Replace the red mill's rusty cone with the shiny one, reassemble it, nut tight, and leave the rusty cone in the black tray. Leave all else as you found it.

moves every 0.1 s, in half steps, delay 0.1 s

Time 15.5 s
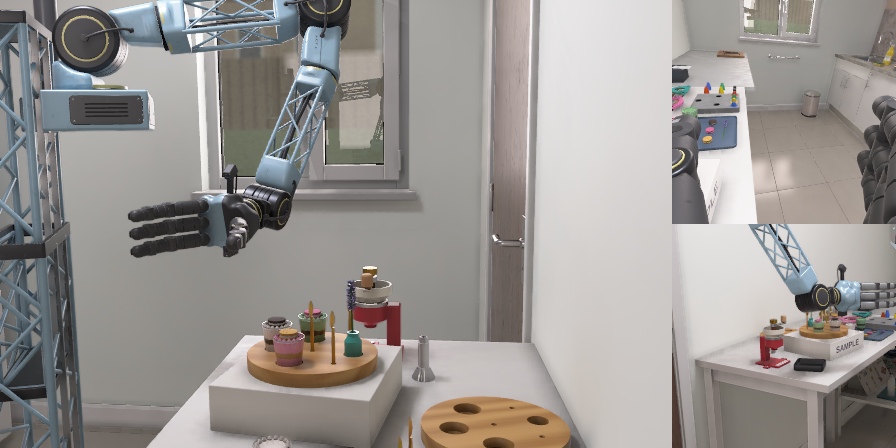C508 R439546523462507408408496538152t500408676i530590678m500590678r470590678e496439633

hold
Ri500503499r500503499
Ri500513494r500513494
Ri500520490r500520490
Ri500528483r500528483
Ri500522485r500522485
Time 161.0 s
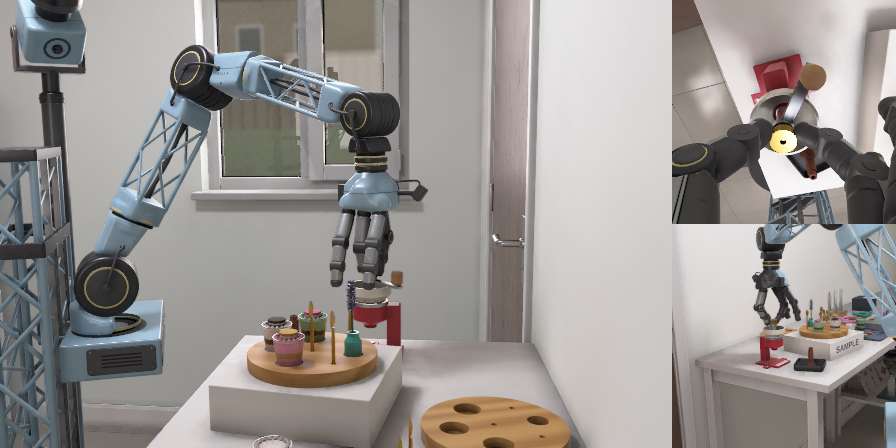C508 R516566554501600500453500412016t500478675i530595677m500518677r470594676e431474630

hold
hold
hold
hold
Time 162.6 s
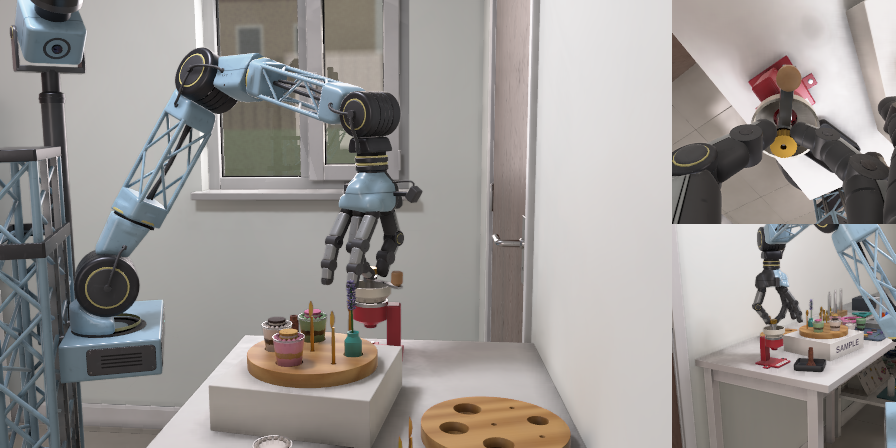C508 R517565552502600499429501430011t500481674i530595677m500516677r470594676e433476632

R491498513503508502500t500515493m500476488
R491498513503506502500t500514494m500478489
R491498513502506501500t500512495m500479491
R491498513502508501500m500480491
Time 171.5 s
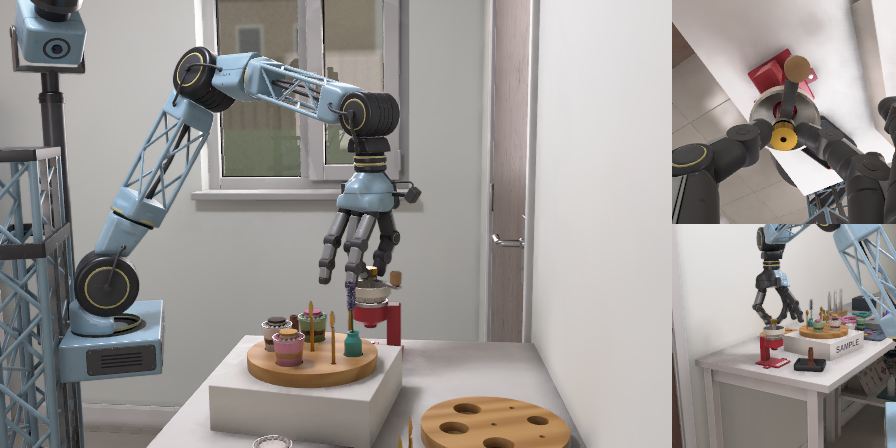C508 R515566554500600500433500426018t500478675i530594676m500519677r470595676e432475632

R495498504500506500500
hold
hold
R495500504502508501500t500532484m500454472
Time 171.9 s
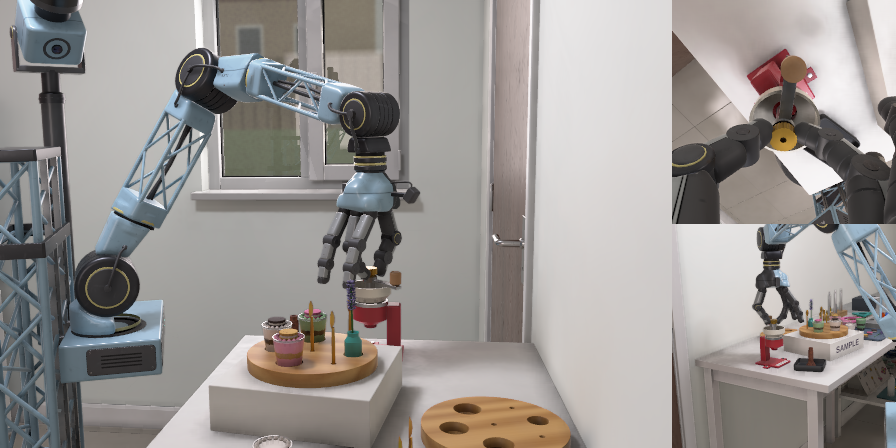C508 R515566554500600500430500429017t500478675i530594676m500519677r470595676e432476632

R494500505502518501500t500535481m500450467
R494500505502522501500t500536481
R494498505502522501500m500449467
R494498505502524501500
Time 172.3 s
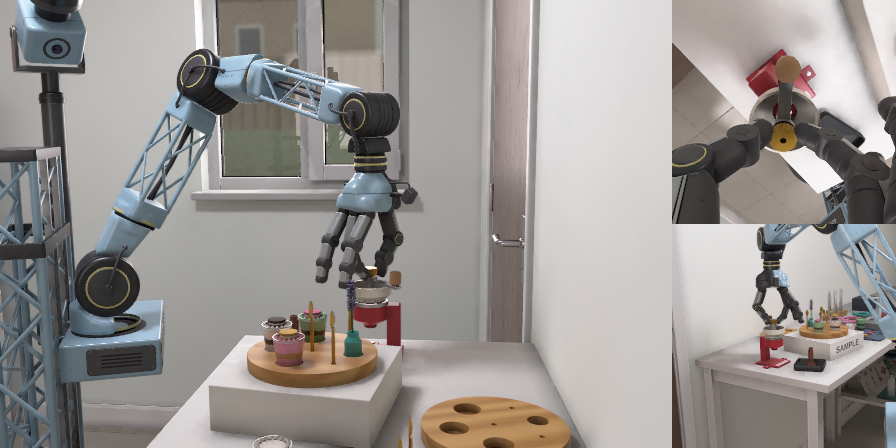C508 R515566553500600500423500436017t500478675i530594676m500519677r470595676e433476633

R494500508502522501500
R499498502500496500500
hold
hold
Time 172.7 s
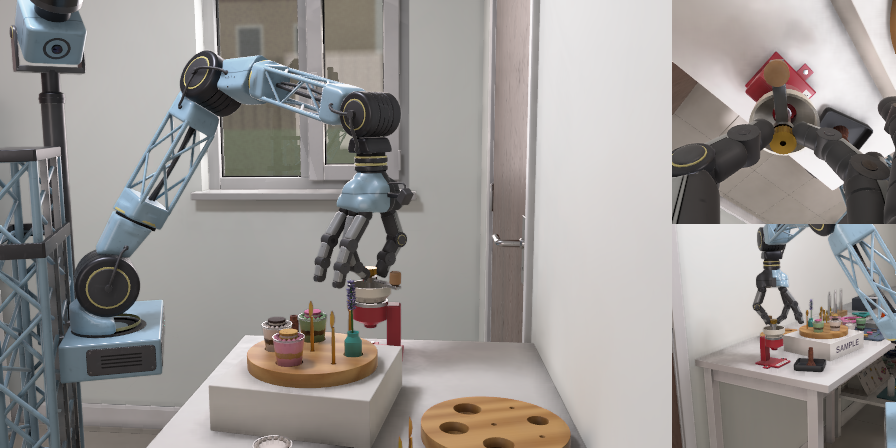C508 R516565552500600499419500441011t500481674i530594676m500515676r470595676e435477633

hold
hold
R491498513502502501500t500527486m500461476
R491496513502506501500t500511496m500484493
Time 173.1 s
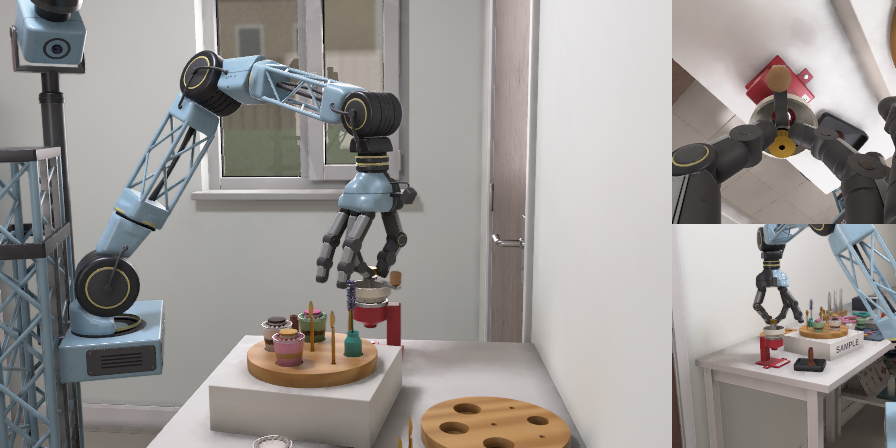C508 R516565552500600499419500441010t500481674i530594676m500514676r470595676e435477633

Rt500499500m500499500
R492498512502496501500m500499500
R491500513502468501500t500500499m500499499
R491502513502438501500t500501499m500498499
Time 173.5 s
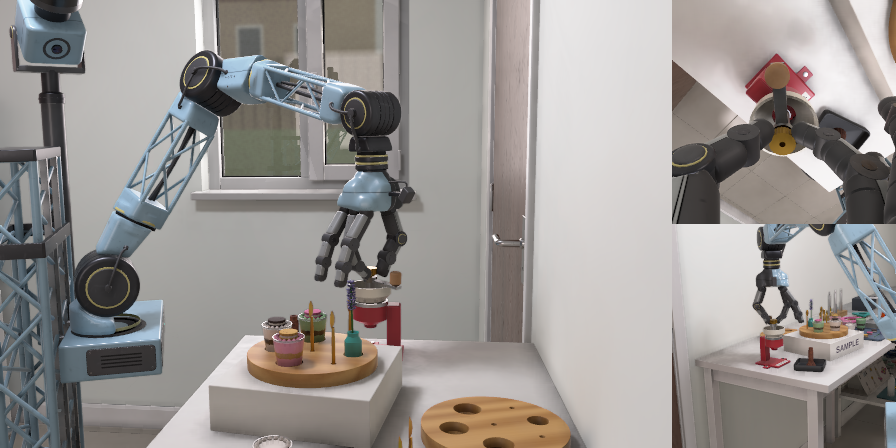C508 R516565553500600499419500441018t500477675i530594676m500518678r470595676e434476633

R489500512503422499500t500500499m500499499
R492500509503422499500t500496500i500509496m500504499r500509496
R494500505502450501500t500493500i500517491m500508499r500517491
R498500503500480500500t500491500i500520488m500509499r500517490
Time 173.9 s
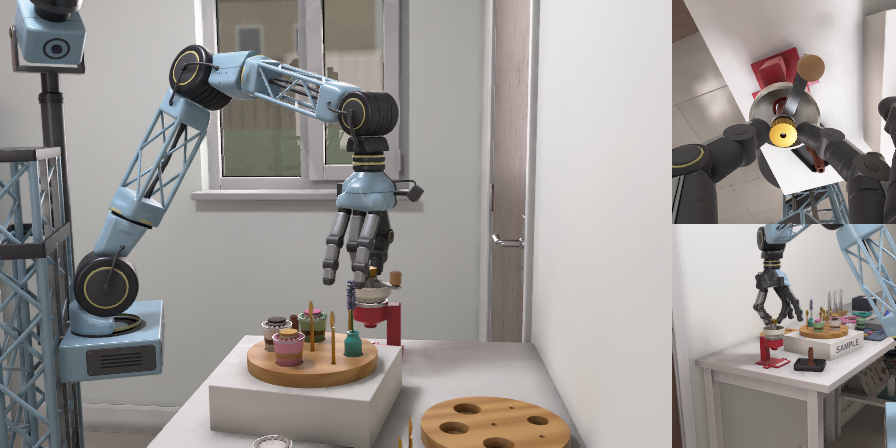C508 R514565554500600500453500412023t500475675i530596676m500521678r470596675e429474629

R499500502500496500500t500495500i500516489m500507500r500516489
Rt500499500i500514489m500502501r500514489
Ri500510492r500511492
Rr500507494
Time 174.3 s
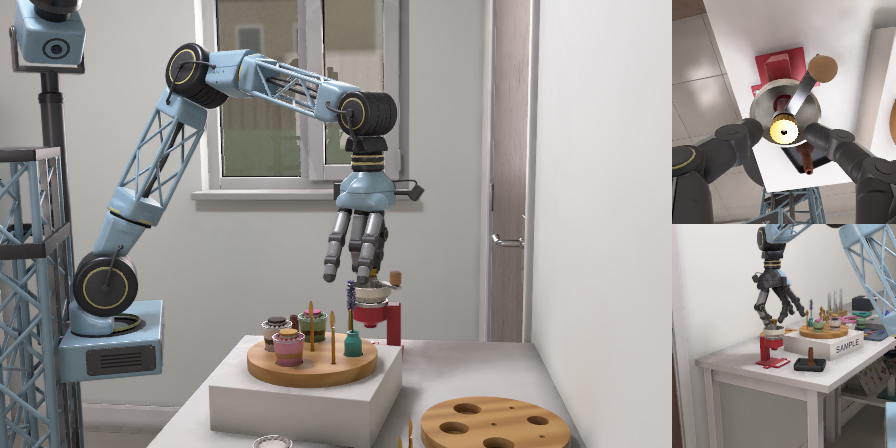C508 R514565555499600501462500408038t500468675i530619661m500530677r470619661e428473628

R500500500i500503497
R500502500i500502499
Rr500505496
R500502500r500505496
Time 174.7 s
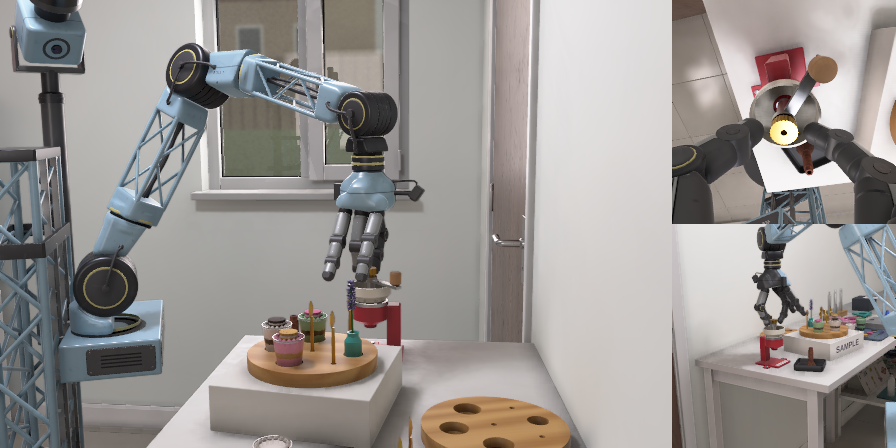C508 R514565555499600501462500408037t500469675i530624657m500529678r470620661e428473628

hold
hold
hold
R501498498t500502500m500497500
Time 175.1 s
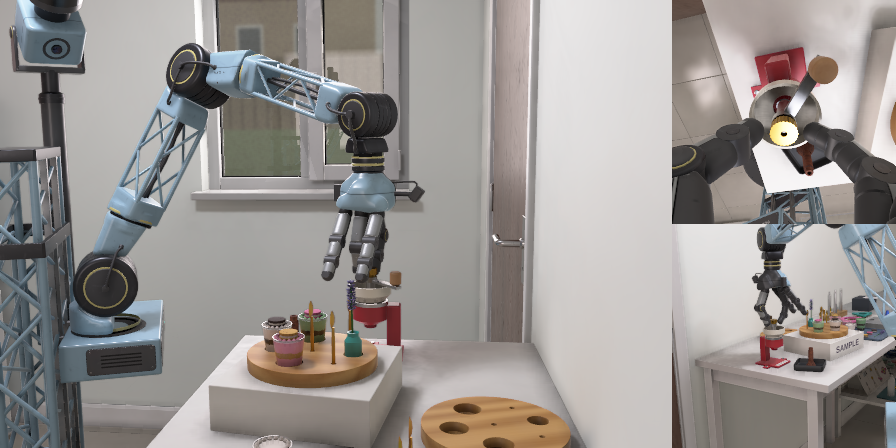C508 R514566555499600501462500408037t500469675i530625657m500529678r470624657e429473628

R504498498498500499500t500506500m500493500
R504498498t500509500m500490500
Rt500504501m500498500
Rt500507498i500498502m500488496r500499501
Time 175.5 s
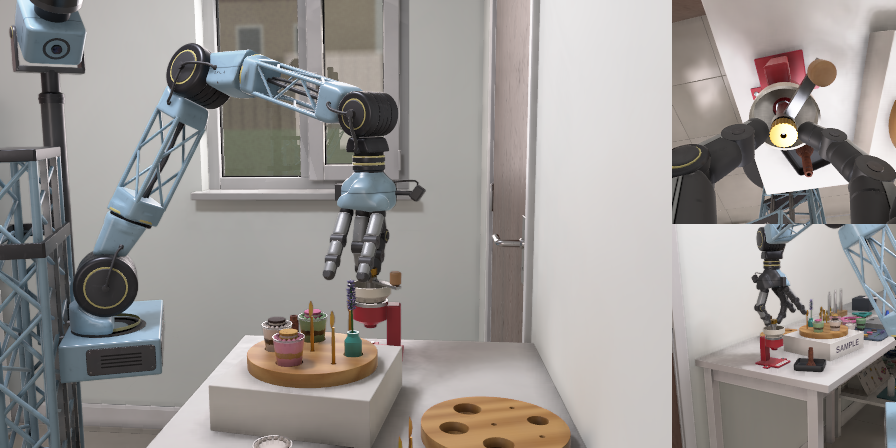C508 R515565554500600500462500408024t500475675i530625657m500522678r470625657e429473628

Rt500517494i500495504m500473488r500496504
R500500500t500527487i500492507m500459477r500492507
Rt500528486i500493506m500458476r500492507
R500500500500502500500t500530486i500492506m500457476r500492506
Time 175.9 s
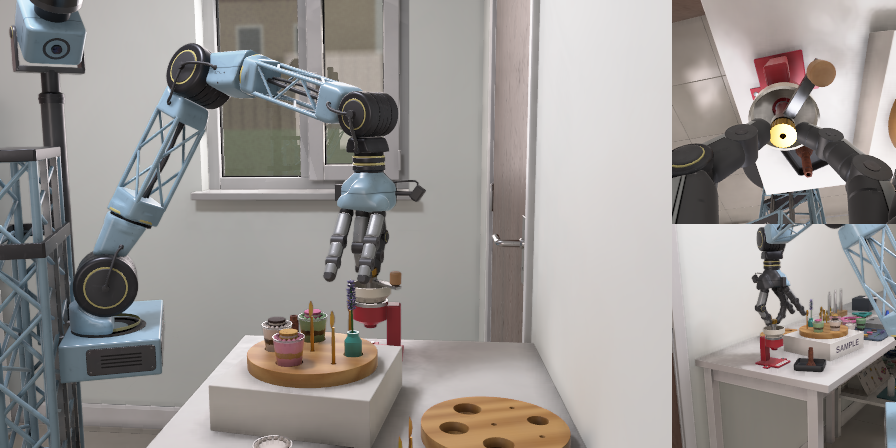C508 R515566554500600500462500408018t500477675i530619662m500519677r470620662e429473628

R500498500500508500500t500529487i500492506r500492506
R500498500500516500500i500493505r500493505
R500498500500522500500i500492505r500492505
R500498500500522500500
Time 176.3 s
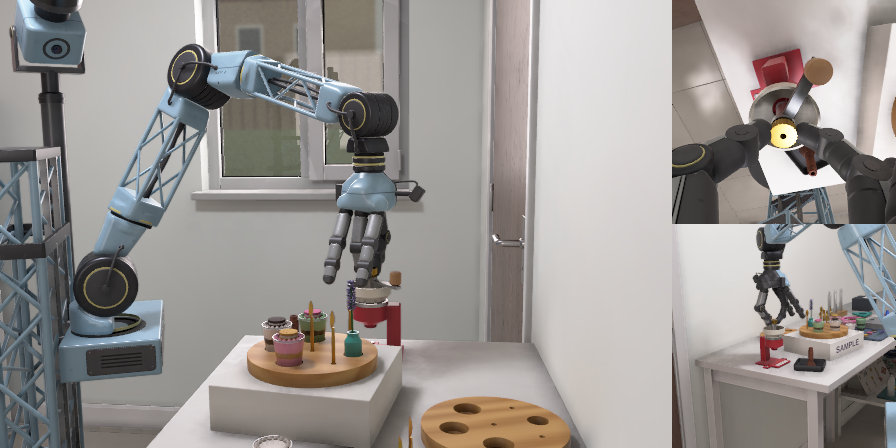C508 R515566554500600500455500411018t500478675i530610668m500519677r470610669e429474629

R500498500500522500500
R500498500501522498500i500495503r500495503
R500498500503524499500
R500498500502522501500i500495502m500457475r500495502
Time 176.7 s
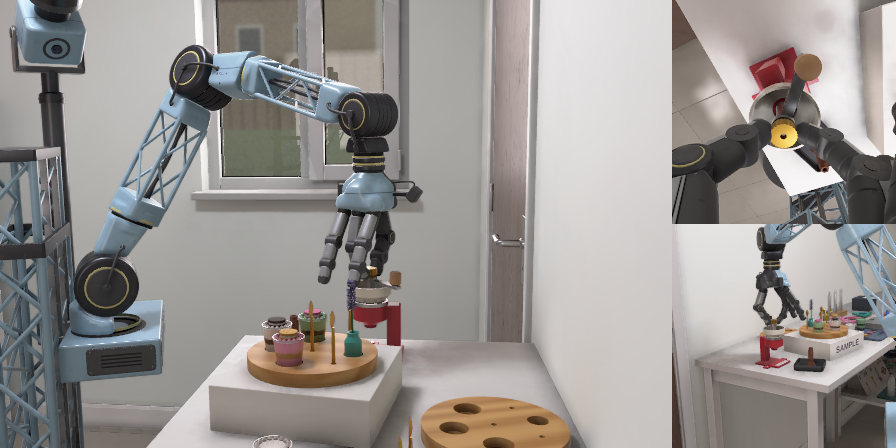C508 R515566554500600500442500419018t500478675i530604673m500519677r470604672e430474630

R500500500500518500500
R500500500500512500500
R500498500500510500500i500495502r500495502
R499500502500510500500
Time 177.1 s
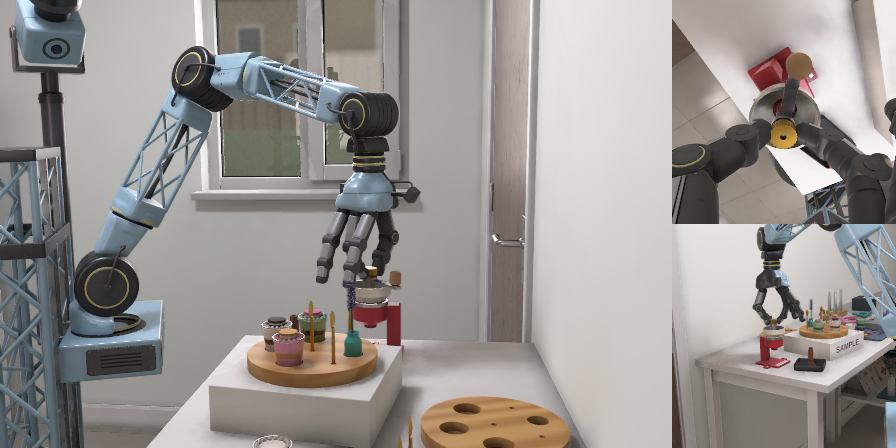C508 R515566554500600500434500425019t500477675i530599674m500519677r470599674e431475631

R497500501500510500500
R496500502500510500500
R498500503502514501500
R498498503502516501500e508506510
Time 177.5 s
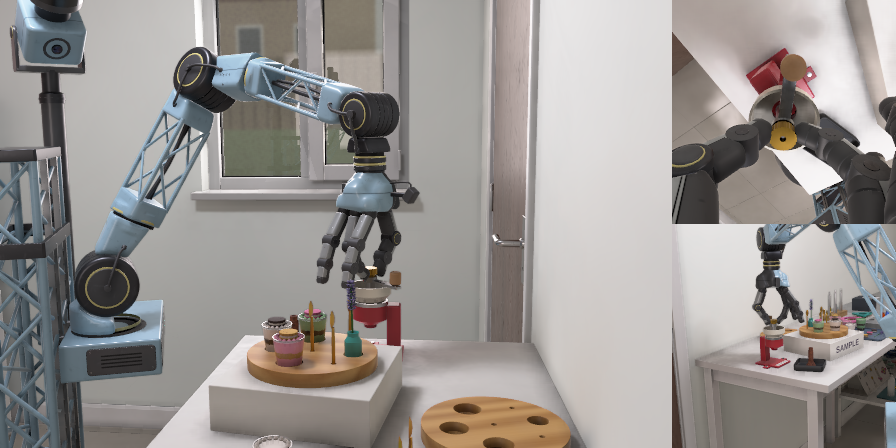C508 R515566554500600499429500430018t500477675i530595676m500519677r470595676e431475632

R498500503502512501500
R497498505500506500500
hold
hold
